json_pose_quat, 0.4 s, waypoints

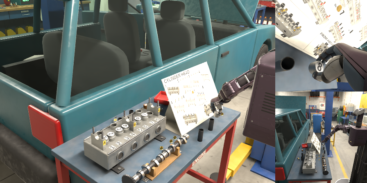R 415 -501 873, -10 -22 -97, 90 -44 0, 24, tips 12 20 104, 20 56 105, 6 56 105, -8 34 51, -17 33 46. Base. Camera -65 743 1559, 58 -70 -41, -76 -64 2
{"arm": {"position": [0.415, -0.501, 0.873], "rotation": [0.066, 0.842, 0.525, -0.103], "gripper": 0.024, "thumb": [0.012, 0.020, 0.104], "index": [0.020, 0.056, 0.105], "middle": [0.006, 0.056, 0.105], "ring": [-0.008, 0.034, 0.051], "little": [-0.017, 0.033, 0.046]}, "base": [0.000, 0.000, 0.000]}

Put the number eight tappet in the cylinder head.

{"arm": {"position": [0.446, -0.465, 0.929], "rotation": [0.071, 0.790, 0.601, -0.097], "gripper": 0.009, "thumb": [0.014, 0.035, 0.101], "index": [0.019, 0.047, 0.102], "middle": [0.005, 0.050, 0.103], "ring": [-0.008, 0.034, 0.049], "little": [-0.017, 0.033, 0.044]}}
